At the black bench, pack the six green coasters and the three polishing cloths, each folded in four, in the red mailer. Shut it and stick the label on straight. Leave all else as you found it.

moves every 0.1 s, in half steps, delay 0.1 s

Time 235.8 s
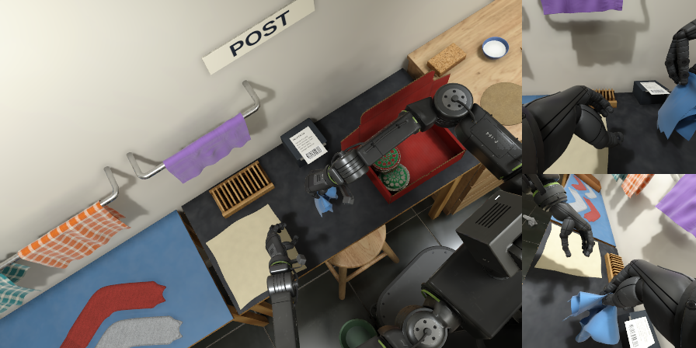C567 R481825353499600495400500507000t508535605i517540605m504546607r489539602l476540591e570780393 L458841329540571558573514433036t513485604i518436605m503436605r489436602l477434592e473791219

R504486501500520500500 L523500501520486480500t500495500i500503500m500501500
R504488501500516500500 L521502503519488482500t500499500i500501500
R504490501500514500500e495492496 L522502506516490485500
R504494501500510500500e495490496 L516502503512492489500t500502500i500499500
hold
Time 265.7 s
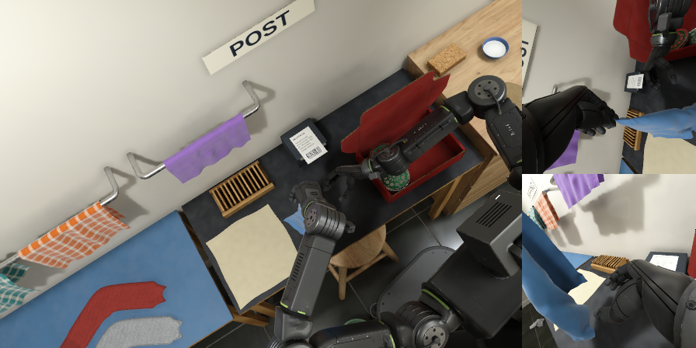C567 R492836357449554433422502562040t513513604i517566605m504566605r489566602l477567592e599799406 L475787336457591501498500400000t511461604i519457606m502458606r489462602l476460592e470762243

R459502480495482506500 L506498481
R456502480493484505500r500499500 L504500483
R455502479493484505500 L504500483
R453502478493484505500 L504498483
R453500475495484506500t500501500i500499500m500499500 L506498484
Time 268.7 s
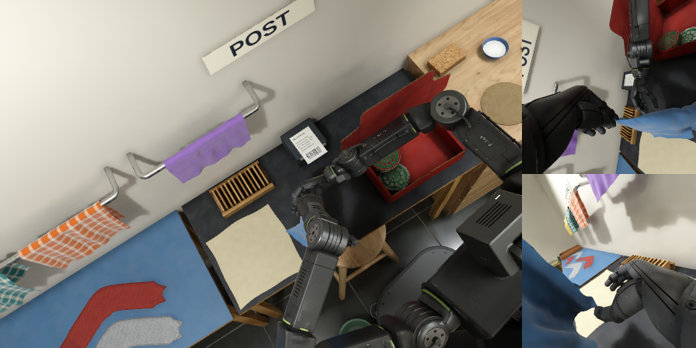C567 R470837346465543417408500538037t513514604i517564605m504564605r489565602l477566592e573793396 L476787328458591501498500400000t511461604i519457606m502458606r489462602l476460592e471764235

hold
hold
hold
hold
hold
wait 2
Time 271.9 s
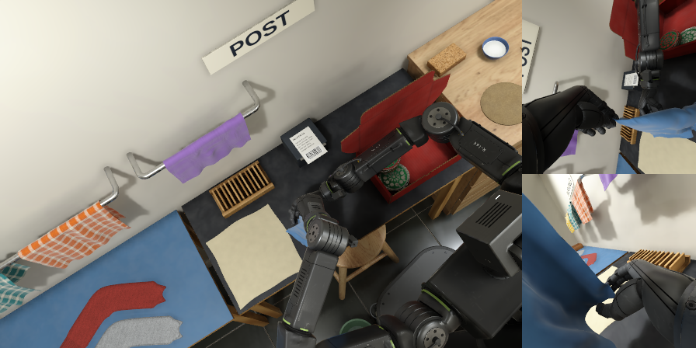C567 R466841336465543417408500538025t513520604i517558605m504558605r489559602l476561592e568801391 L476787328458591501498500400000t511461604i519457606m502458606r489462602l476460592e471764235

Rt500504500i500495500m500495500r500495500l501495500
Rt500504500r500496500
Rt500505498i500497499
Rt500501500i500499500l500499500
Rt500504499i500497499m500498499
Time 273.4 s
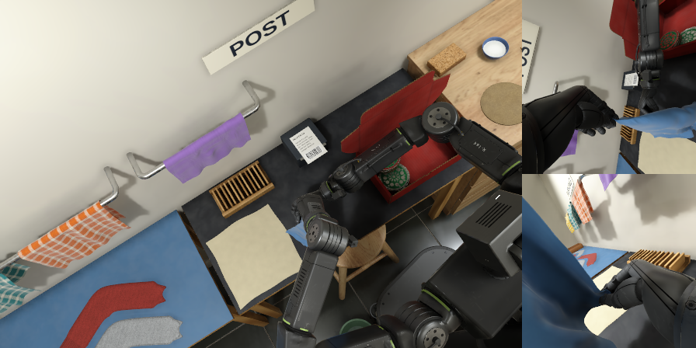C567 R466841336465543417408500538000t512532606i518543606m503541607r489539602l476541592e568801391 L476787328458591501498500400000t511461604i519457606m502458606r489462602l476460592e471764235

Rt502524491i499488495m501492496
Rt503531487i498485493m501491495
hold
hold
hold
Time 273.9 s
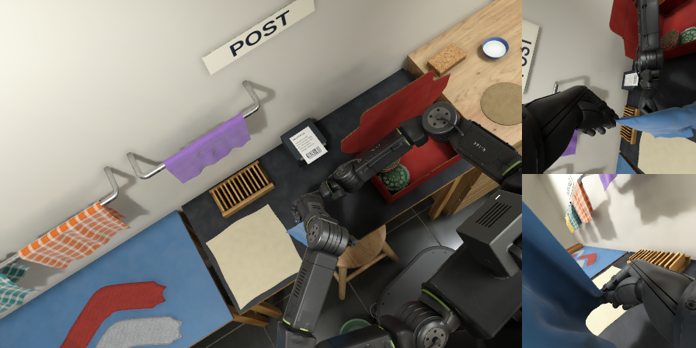C567 R466841336465543417408500538000t512536606i520541605m505541607r489538602l477540592e568801391 L476787328458591501498500400000t511461604i519457606m502458606r489462602l476460592e471764235

hold
hold
hold
hold
hold
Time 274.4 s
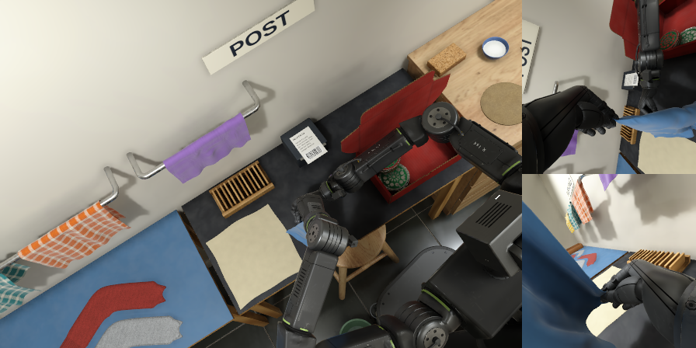C567 R466841336465543417408500538000t512536605i519542605m505542607r489538602l477540592e568801391 L476787328458591501498500400000t511461604i519457606m502458606r489462602l476460592e471764235

hold
hold
hold
hold
hold
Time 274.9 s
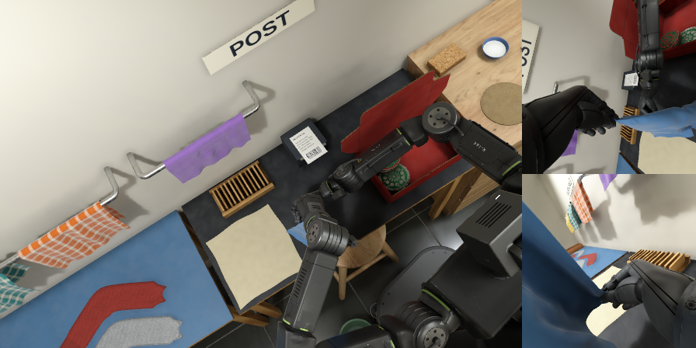C567 R466841336465543417408500538000t512536605i519542605m505542607r489538602l477540592e568801391 L476787328458591501498500400000t511461604i519457606m502458606r489462602l476460592e471764235

hold
hold
hold
hold
hold
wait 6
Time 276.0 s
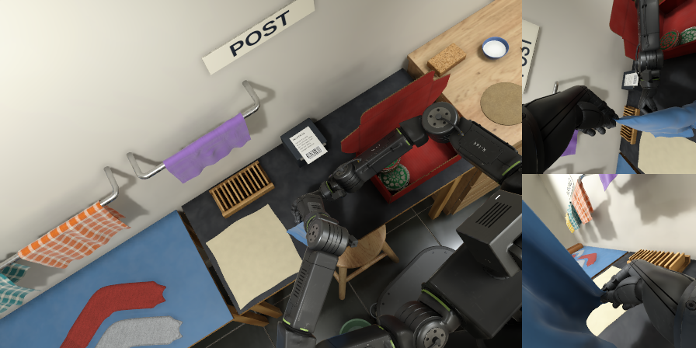C567 R466841336465543417408500538000t512536605i519542605m506542607r489538602l477540592e568801391 L476787328458591501498500400000t511461604i519457606m502458606r489462602l476460592e471764235

hold
hold
hold
hold
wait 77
R510496506505502497500 L499500502501500496500
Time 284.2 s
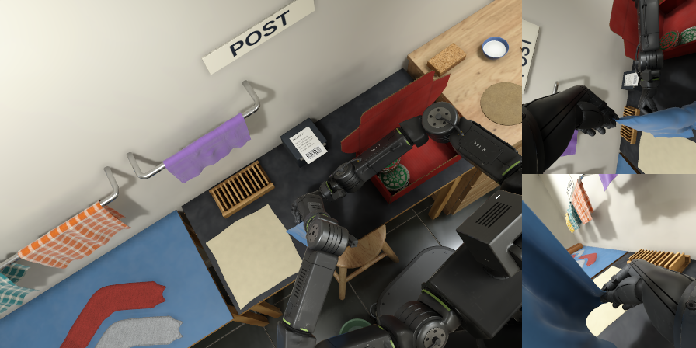C567 R466841336465543417408500538000t512536605i519542605m506542607r489538602l477540592e568801391 L476787328458591501498500400000t511461604i519457606m502458606r489462602l476460592e471764235

R520492517511504494500 L493500502506498490500
R530486526519508490500 L486502504510496482500
R536482531525510487500 L483502504514496478500
R542480537530512484500e515406513 L480506504515496473500
R545478539531512482500e515396507 L479506503515494473500
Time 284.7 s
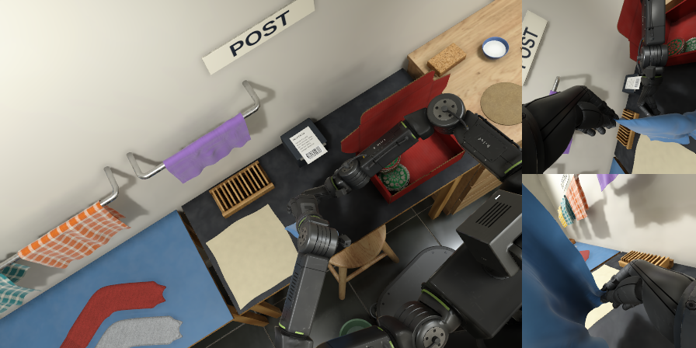C567 R471840341464554424410501543000t512536605i519542605m506541607r489538602l477540592e571795394 L473788329468594506500506400000t511461604i519457606m502458606r489462602l476460592e470767234

R550476540529510482500 L479506503515494473500
R551474542527510484500 L480506504515494476500
R554472542527510484500 L483506504514496478500
R555470540526510485500 L483508504514496478500
R557466538526508485500 L485508503514496478500
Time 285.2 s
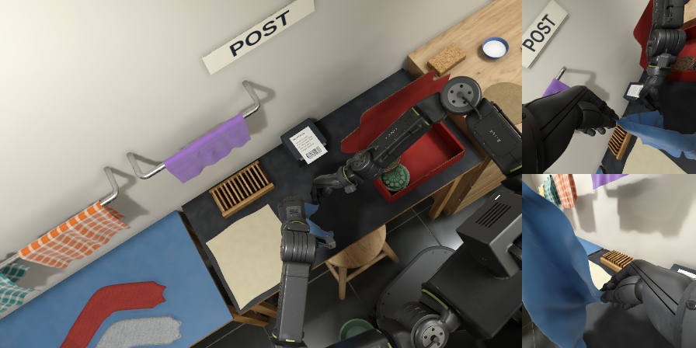C567 R481835350466572440414502551000t512537605i520542606m506541607r489538602l477540592e577775396 L469789330486598515506516401000t511461605i519457606m502458606r489462602l476460592e470772230

R554464536524508484500 L485510503514496478500
R551462533524508484500e522398466 L485512503514496478500
R549458529527510484500e521400457 L482514503514496478500
R546450526527510484500e526412461 L482516503512494476500
R544442522529510482500e532430469 L482516503514494475500
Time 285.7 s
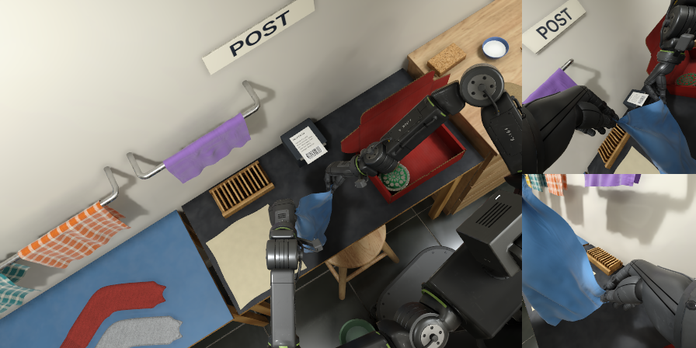C567 R492828358471585457418501557000t512537605i520543606m506541607r489538602l477540592e583756392 L465792331502597525512525404000t511461605i519457606m502458606r489462602l476460592e471777227

R541436520527510484500e531442474 L483518504514494475500
R537436516529510482500e526442467 L482520506515496476500e496544499
R528440511527510484500e512442455 L482522506515496476500e490566505
R517446504529510482500e502460464 L479524503514496475500e489582509
R507450501529512482500e487452444 L479528503514494475500e494590513
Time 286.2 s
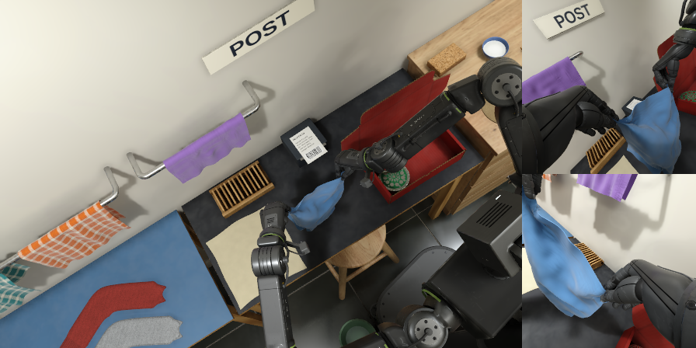C567 R499816362478594475422498563000t513537605i520543606m505541607r489538602l477540592e590742385 L462796333517592534520531407000t511461605i519457606m502458606r489462602l476460592e470784226

R504454498531512482500e481460446 L479530503515494473500e497598516
R503460500530512484500e478472455 L479532503515494473500e501600520
R503464497526510485500e478492476 L480528501514494475500m502509495e506594521
R503472500522508487500e479502487 L485524503513496479500e507580522
R503478500516506490500e481504491 L489518504510496485500e507564519
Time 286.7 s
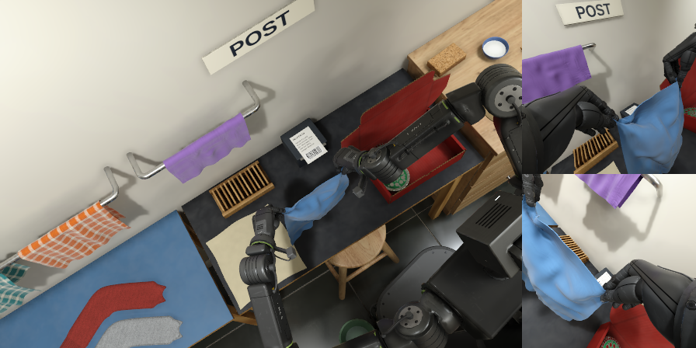C567 R500806363490599499428493569000t513537605i520543606m505541607r489538602l477540592e587735376 L457802334534582545531536412000t511461605i519457606m502458607r489462602l476460592e470804229

R503486500511504494500e485504495 L494512500506498490500e507540514
hold
hold
hold
hold
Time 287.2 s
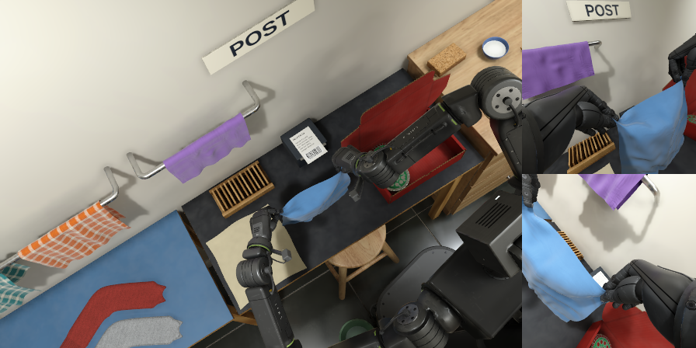C567 R500804363494600505429492570000t513537605i520543606m505541607r489538602l477540592e585735375 L456804334539578548534537413000t511461605i519457606m502458607r489462602l476460592e471812231

hold
hold
hold
hold
hold
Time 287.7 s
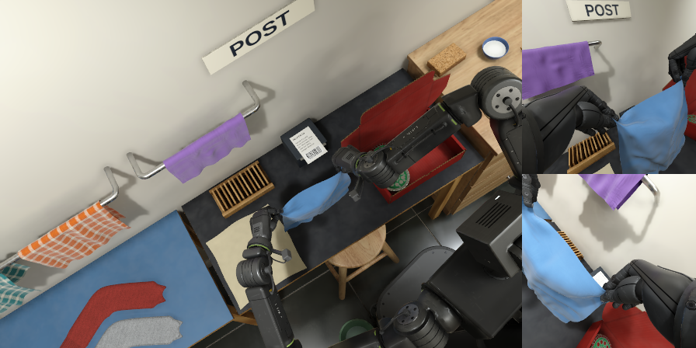C567 R500804363494600505429492570000t513537605i520543606m505541607r489538602l477540592e584735375 L456804334539578548534537413000t511461605i519457606m502458607r489462602l476460592e471812231

hold
hold
hold
hold
hold
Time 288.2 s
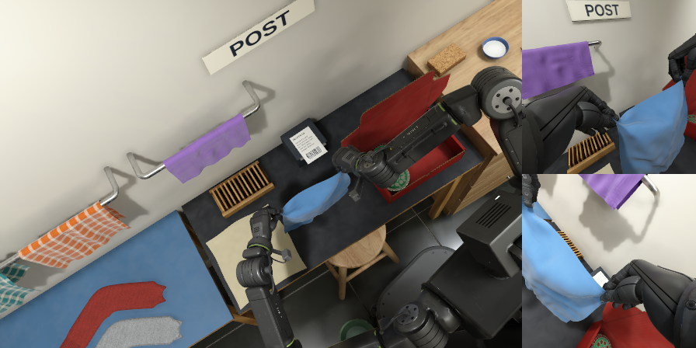C567 R500804363494600505429492570000t513537605i520543606m505541607r489538602l477540592e585735375 L456804334539579548534537413000t511461605i519457606m502458607r489462602l476460592e471812231

hold
hold
hold
hold
hold
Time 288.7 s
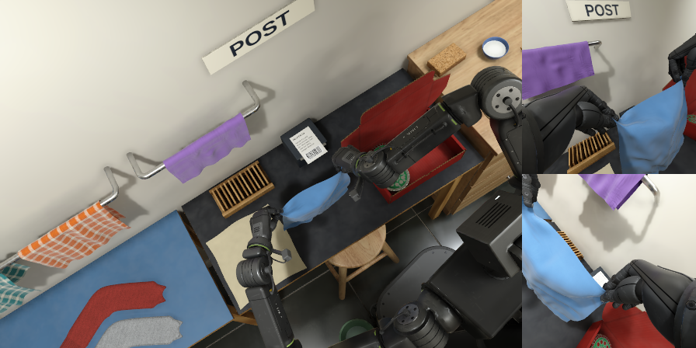C567 R500804363494600505429492570000t513537605i520543606m505541607r489538602l477540592e585735375 L456804334539579548534537413000t511461605i519457606m502458607r489462602l476460592e471812231

hold
hold
hold
hold
hold
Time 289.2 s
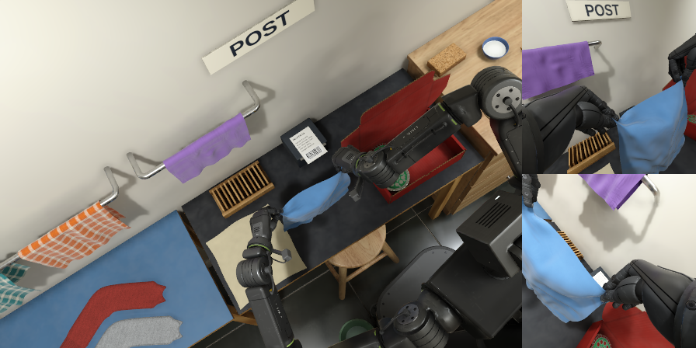C567 R500804363494600505429492570000t513537605i520543606m505541607r489538602l477540592e585735375 L456804334539579548534537413000t511461605i519457606m502458607r489462602l476460592e471812231

hold
hold
R501502511 L501502511499498502500
R497506521e497520521 L497504521
R495512533e495534536 L494510532499496502500
R494516537498500499500 L493514536499496502500
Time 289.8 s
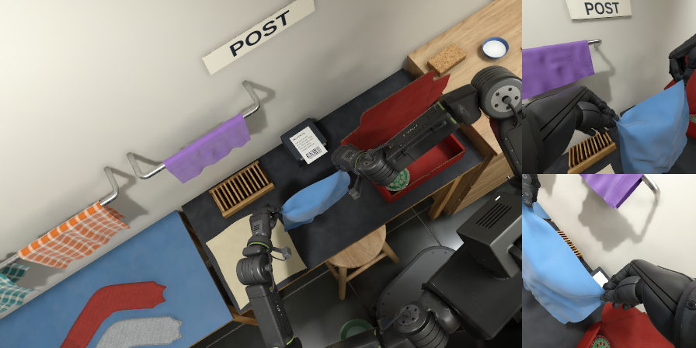C567 R500805365494600505429492570000t513537605i520543606m505541607r489538602l477540592e585736376 L455805336538579548534536413000t511461605i519457606m502458607r489462602l476460592e471813232

R498522527 L498522527497494503500
R502530513500500497500 L504530511497494503500
R507538495500498497500 L510538495497492503500
R512544486 L512542486496492502500
R514544481498498499500e487524512 L516542482
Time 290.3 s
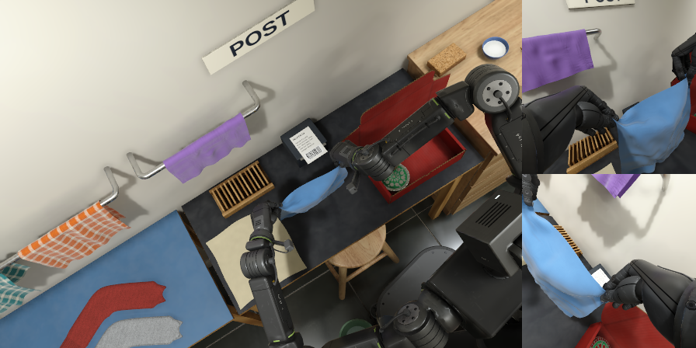C567 R499811369496600505428494569000t513537605i520543606m505541607r489538602l477540592e583741381 L454811340534580548538535414000t511461605i519457606m502458607r489462602l476460592e470815235

R520540477e487530518 L520538477496496502500
R522536474498500499500 L522534471497496503500
R523532470498500499500 L525532468497494503500
R525532468 L526532467
R523532467498500499500 L525532468497496500500
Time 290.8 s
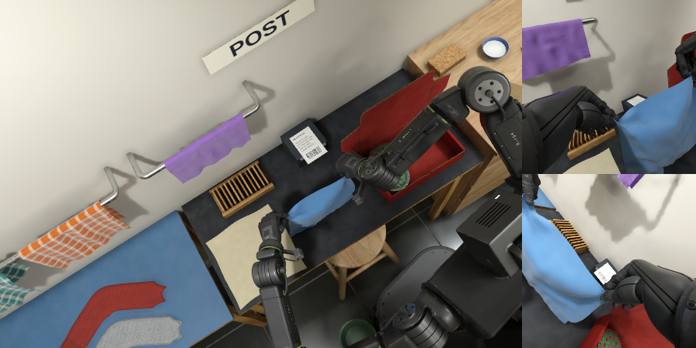C567 R503820364496600504428495569000t513537605i520543606m505541607r489538602l477540592e581746384 L458820334531582548541534415000t511461605i519457606m502458607r489462602l476460592e474813225

R523534470498500499500 L523532470
R522534471 L522534471497498500500
R522534471498498499500 L523534470497498500500
R522534471498498499500 L523532470499496502500
R523534470 L523532470497496500500
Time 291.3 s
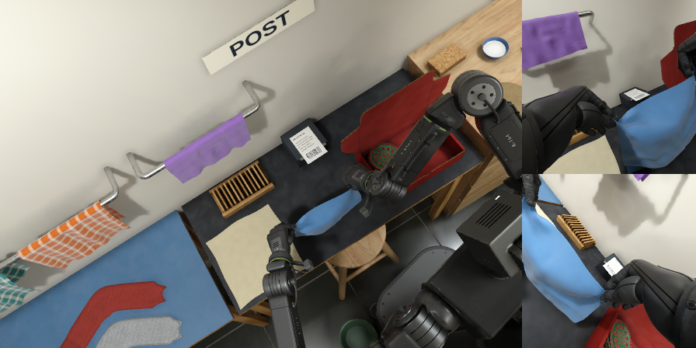C567 R507827357497600503427496569000t513537605i520543606m505541607r489538602l477540592e577748383 L462828328530583547542533416000t511461605i519457606m502458607r489462602l476460592e477805216

R522534471498500499500 L523532470
R522534471e478508489 L523534470497498500500
R522534471498500499500 L523534470
R523534470 L523534470497496503500
R523534470500498497500 L522532469
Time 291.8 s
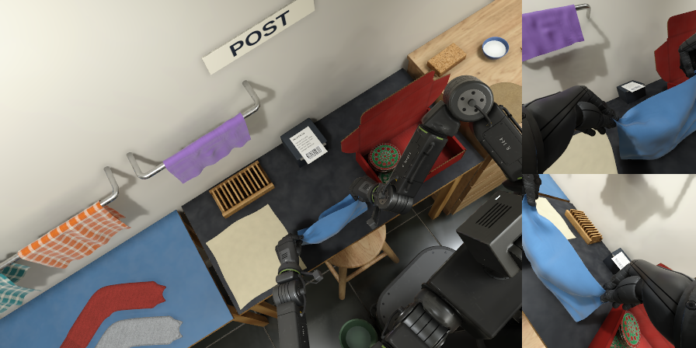C567 R511835351498600502427497569000t513537605i520543606m505541607r489538602l477540592e573750381 L467835321528583547544532416000t511461605i519457606m502458607r489462602l476460592e479786212

R523532470 L522532469496496502500
R522532471 L521532470497496500500e505454510
R519530472498500499500e476506479 L522530471497496500500e492428530
R518526476497500497500e479502479 L522526477497496500500e490424542
R517520480e483502483 L520520483e490440539
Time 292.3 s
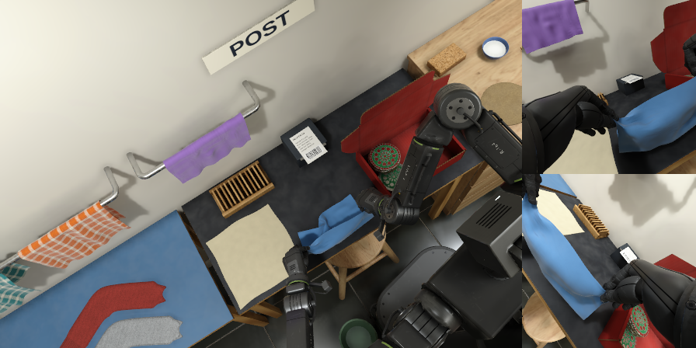C567 R515842344499600501427499568000t513537605i520543606m505541607r489538602l477540592e568753379 L470842315526585547547532417000t511461605i519457606m502458607r489462602l476460592e480774213

R513514485e487506491 L515514486497496503500
R508508491e491506495 L511508491
R505504497
hold
hold
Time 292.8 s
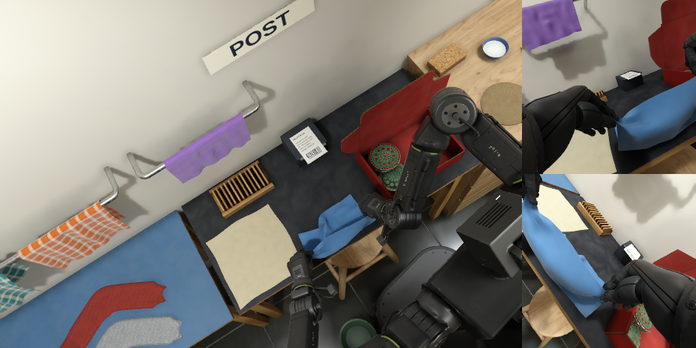C567 R517845342500600500427500568000t513537605i520543606m505541607r489538602l477540592e565754376 L473845312524585546548531418000t511461605i519457606m502458607r489462602l476460592e479765219

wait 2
R499502507 L498502509e493508505
R494506516 L494506516e487512512
R486512528500502500500 L488510526e478512529
R483516535500504500500 L485512532e473506543
R480520538500506500500 L481516537500500500500e470500556
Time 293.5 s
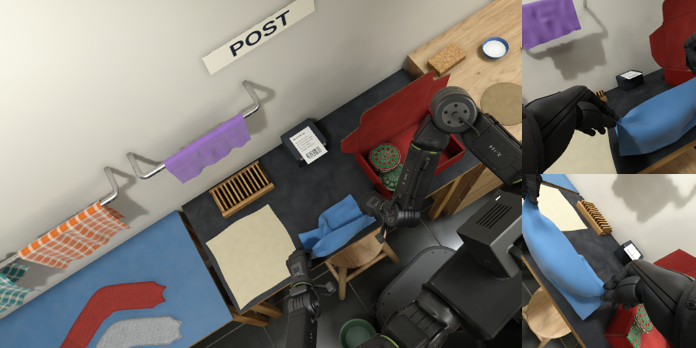C567 R516846344500600500427500568000t513537605i520543606m505541607r489538602l477540592e565755378 L471846314524585546548531418000t511461605i519457606m502458607r489462602l476460592e477766221

R480522541502506501500e503532524 L483518538e469498563
R480526541502506501500e504544532 L483522538e470496572
R482528540502506501500e502546531 L483524538e471494576
R483532538499506502500e499540520 L485528535e474498578
R485536535500506500500e495536515 L487532531e477508570
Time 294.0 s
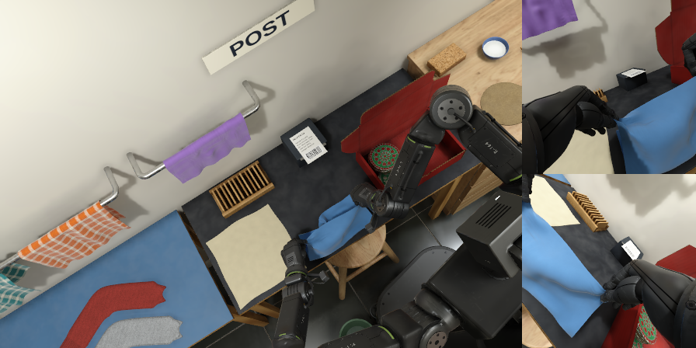C567 R511851353500600501430500571000t513537605i520543606m505541607r489538602l477540592e566762383 L467851323524585546548531418000t511461605i519457606m502458607r489462602l476460592e471765235

R487540531500508500500e496546517 L489536528e479520558
R488542526502508501500e497558521 L489540525e481526550
R492546522 L490542521e483524554
R493548518502506501500 L493544515e486520559
R495544512500506500500 L496540510e488518553
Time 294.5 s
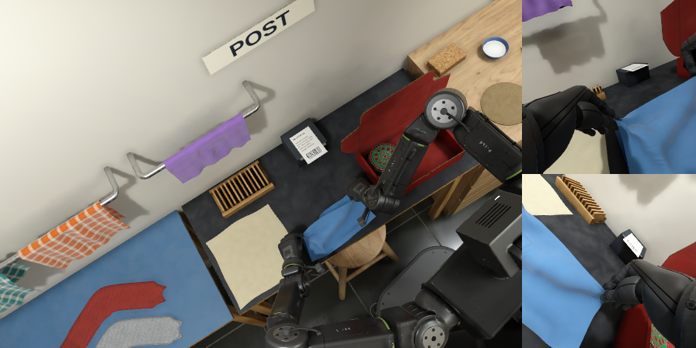C567 R508860360500600501433500575000t513537605i520543606m505541607r489538602l477540592e565772387 L464859329524585546548531418000t511461605i519457606m502458607r489462602l476460592e466769247

R498542509500506500500 L499536504
R499532504 L500528503
R500526503499504502500 L502522501
R502514501 L502512501
hold
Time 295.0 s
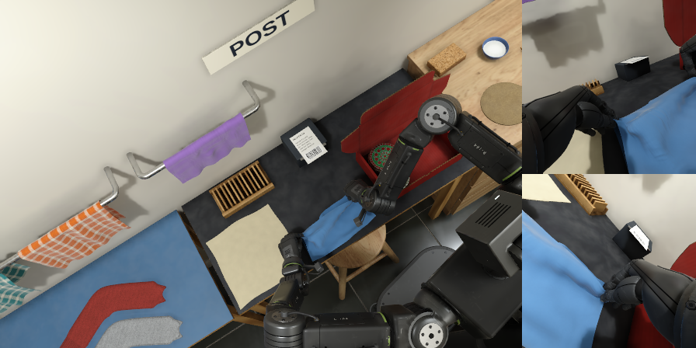C567 R506869362500600500436500577000t513537605i520543606m505541607r489538602l477540592e563779387 L463867331524585546548531418000t511461605i519457606m502458607r489462602l476460592e464773255

R502500501502500501500
hold
R503500500
hold
hold
Rt502523490i496486494m499491495r500501500 Lt505478490i497515493m502507495r500499500l500499500
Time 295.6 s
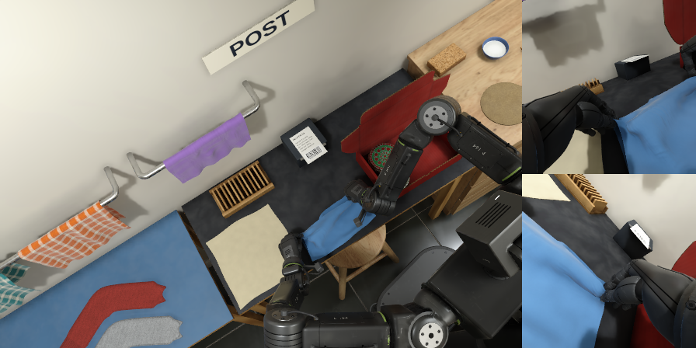C567 R506870362500600501436499577000t513537605i520543606m505541607r489538602l477540592e563780387 L463868331524585546548531418000t511461605i519457606m502458607r489462602l476460592e464773256

R502498501t501511495i497493497m498497497r500505500l499504500 L502498501t503490496i498507497m501502497r500495500l500496500
Rt500498499i497501499m498504499r500508500l500507500 Lt502505500i499498499m500495500r500493500l500492500
Rt499494499i497506500m498507499r500508500 Lt502509500i499496499m500496499r500492500l500492500
Rt500493499i498505499m499506499r500506500l500505500 Lt503510500i499496499m501496499r500494500l500495500
Rt501494499m499504499l500504500 Lt503508500i499497500m501497499l500497500
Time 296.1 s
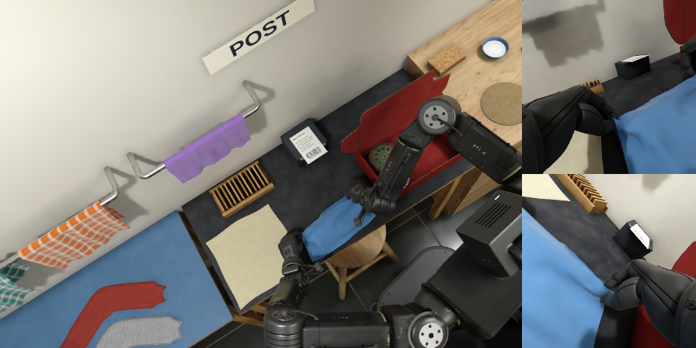C567 R506870362500600501436499577001t512533604i518547606m504547606r489546602l477547592e563780387 L463868331524585546548531418000t511466604i518453605m503453606r489454602l477452592e464773256

Rt500498500i499501500m500501500 Lt501503500m500499500
Lt500499500i500500501
Rt500497500i500503500m500503500r500504500l500504500 Lt500502500i500497500m500497500r500496500l500496500
R500500503t500497500e505510507 L500498500
R500498503t500495500i501505500m500505500r500506500l500506500e506512508 L497498500t500505500i500495500m500495500r500494500l500494500
R499498504t500495500i501505500m500505500r500505500l500506500 L494496500t500505500i500495500m500495500r500495500l500495500
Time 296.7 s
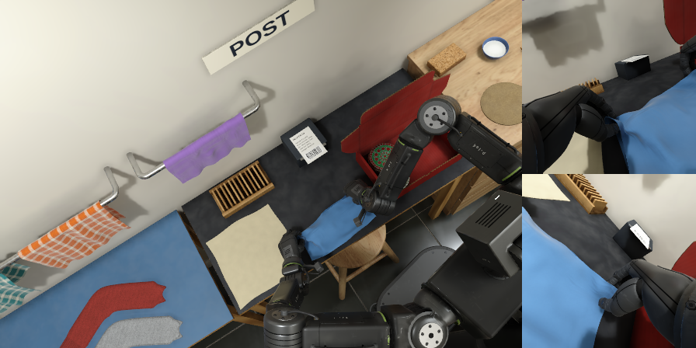C567 R506870362500600501436499577010t512528604i517551605m503551605r489551602l476553592e563780387 L463868331524585546548531418010t513472604i517450605m504449605r489449602l477447592e464773256

R499496504t500495500i500505500m500505500r500505500l500505500 L494494500t500505500i500495500m500495500r500495500l500495500
R499492504t500493500i500506500m500506500r500506500l501506500 L493492499t500507500i500493500m500494500r500494500l500494500
R498486506t500495500 L490486496t500504500i500496500m500496500r500496500l500496500
R498476506t500495500i500505500m500505500r500505500l500505500 L485478493t500505500i500495500m500495500r500495500l500495500
R498472506t500496500i500504500m500504500r500504500l500504500 L485474490t500504500
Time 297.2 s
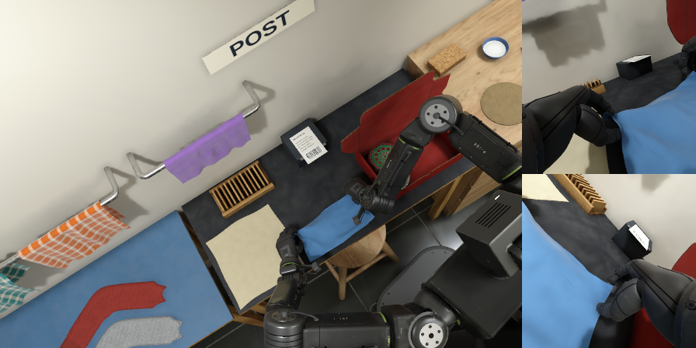C567 R505869363500600501437499577027t512520604i518559605m503559605r489560602l477561592e564780388 L461867331524585546548531418026t513480604i517441605m503441605r489441602l476439592e464773255

R500472506 L486474488t500504500i500497500m500497500r500497500l500497500
R497474503500496500500t500497500i500502500m500502500r500502500l500502500 L487476491t500503500i500498500m500497500r500497500l500498500
R494476498500488500500 L485478493496502502500i500498500m500498500
R489474488500478500500i500502500m500502500r500502500l500502500e512498510 L481478491493502505500t500502500i500498500m500498500r500498500l500498500
R485468484500468500500t501499500e520508520 L477474490489504506500
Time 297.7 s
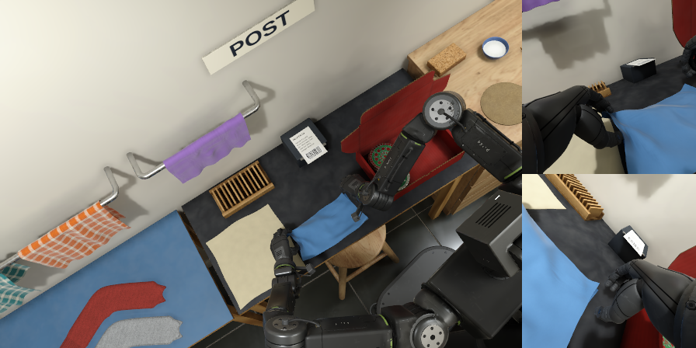C567 R504863364500600501435499576036t512515604i518563605m503564605r489564602l477566592e566777389 L457862329524586546548530418036t513485604i518437605m503436605r489436602l476435592e466770251

R483464480500462500500t501498500i500502500m500502500r500502500l500502500e524514524 L474470488488504508500t500502500i500498500m500498500r500498500l501497500
R479460479499458502500e523510520 L471466488486504509500
R477462478499456502500t500497500i500502500m500502500r500502500l500502500e519504514 L468466485485504511500t500503500i500498500m500498500r500498500l500498500
R476466476500456503500e512498508 L468468485484504510500t500502500i500498500e513468503
R475476473500456503500t500498500i500502500m500502500r500502500l500502500 L466476484484504510500t500503500i500497500m500498500r500498500l500498500e509476502
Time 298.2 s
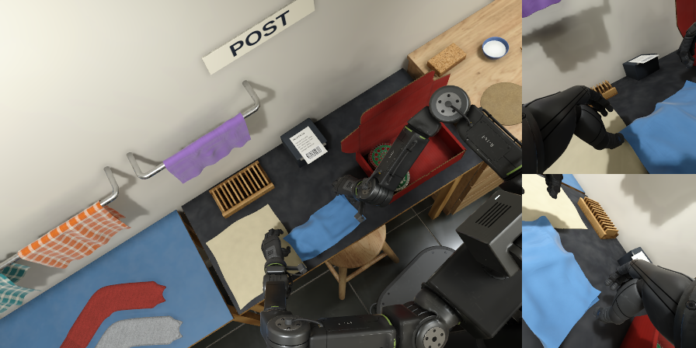C567 R500856360500600500417500555041t513513604i518566605m503566605r489567602l477568592e570778392 L450856326520591537544526414041t512487604i518434605m503434605r489433602l477431592e468762251

R472486471500456503500 L465482485485504508500i500498500e505484507
R471496467499456502500t500498500i500502500m500502500r500502500l500502500 L462488486486504509500t500502500i500498500m500498500r500497500l500498500e504486517
R469500465499456502500l500501500 L462492486485504508500m500498500e504486522
R469502463499454502500i500502500l500501500 L461492487484504510500t500502500i500498500m500497500r500498500l500498500e505486525
R469502460499454502500m500501500 L461492487484504510500m500498500e504488530
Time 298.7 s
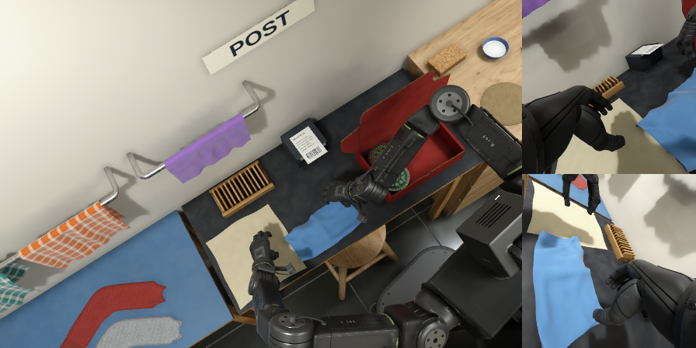C567 R493853353499600500403499525046t513510604i518569605m503569605r489569602l477571592e569777392 L442852322515595526539519410047t512490604i518431605m503431605r489430602l477428592e470757252

R467502456499456502500t500498500m500501500r500501500l500501500e476508482 L459492486485504511500t500503500i500498500m500498500r500498500l500498500e504490530
R467504453500456500500i500501500m500501500e475520483 L459494486485504511500i500498500e502492531
R467504453500456500500i500502500m500502500r500502500l500501500e473526482 L459494486486502509500t500502500i500497500m500498500r500498500l500499500e501496530
R467504453499454502500i500501500e470520477 L459494486484502510500i500498500e501498530
R467504453499456502500t500498500i500501500m500502500r500502500l500502500 L459494486484504510500t501502500i500498500m500498500r500498500l500498499e501500527
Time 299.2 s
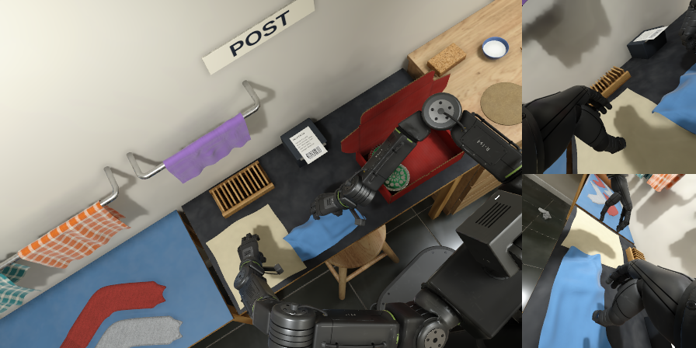C567 R486854345499600500400499494049t513508604i518570605m503570605r489570602l477572592e564779388 L433851319509598516536512407052t512493604i518428605m503428605r489428602l477426592e471755258

R467504453500456503500i500501500 L459494486485504511500m500498500e499502528
R468502454500458503500m500501500 L462496486486504509500t500502500i500498500m500498500r500498500l500498499e499504528
R470502458500460503500i500501500 L464496487488504508500t500502500e498506527
R475502465499466502500i500501500m500501500r500501500e480546483 L469496489489502506500m500499500r501498500l500496499e499506523
R481502473499474502500e488550490 L477494493492502506500m500499500e499504520
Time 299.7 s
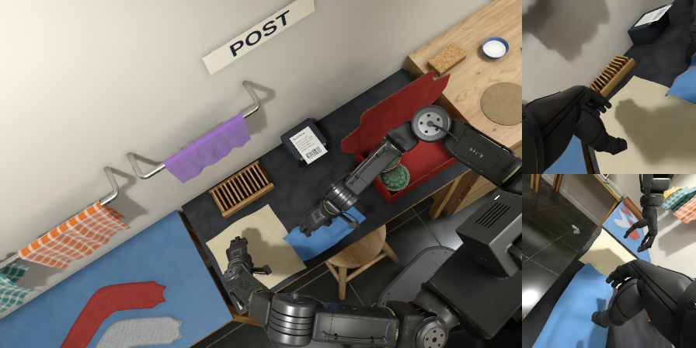C567 R478855334499600500409499459053t512506604i518572605m503572605r489572602l476575592e557782381 L423851316503600504533503405058t513496604i518425605m503425605r489425602l477426592e471755263

R490502481499482502500e494544495 L487496494493502505500r500499500e500504516
hold
hold
hold
hold
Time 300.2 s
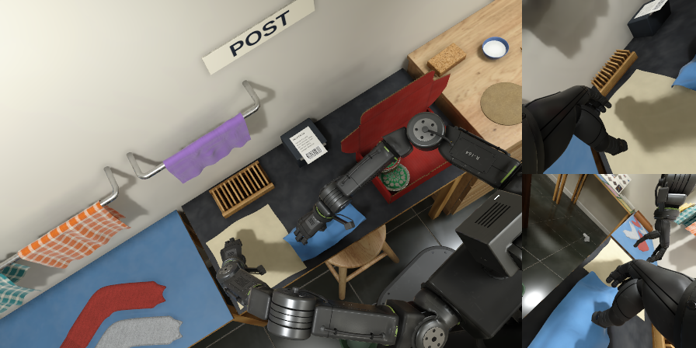C567 R475856330498600499415498448054t513506604i518573605m503573605r489573602l476575592e556789380 L419851314500600500531500405059t513496604i518425605m503425605r489424602l477423591e471755265

R497504497500498500500m500499500r500499500
R491512495500496500500t500501500i500498500m500498500r500498500l500498500e491534489
R482522490500492500500l500500499e489552482
R478530489500490500500t500502500i500498500m500498500r500498500l500499500e488566477
R475534489502490501500t500506500i500498500m500499500l500499500e486570470
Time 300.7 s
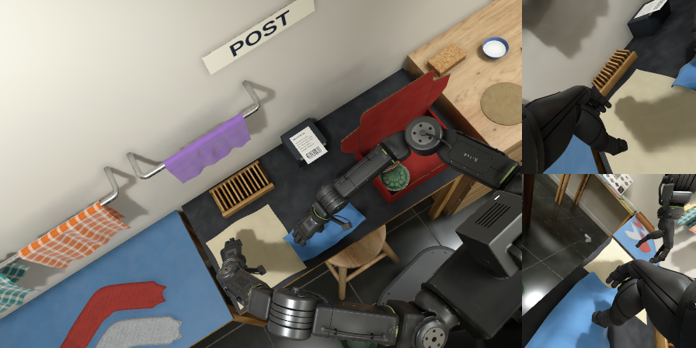C567 R472858329499600499416498445052t513507604i518571605m503571605r489571602l477573592e555793379 L419851314500600500531500405059t513496604i518425605m503425605r489424602l477423591e471755265

R478540492502490501500t500502500i500499500m500499500e488568468 L503498500
R484542494e494566471
R490542496e498560475
R494534498e500550479
R497526497e503536484
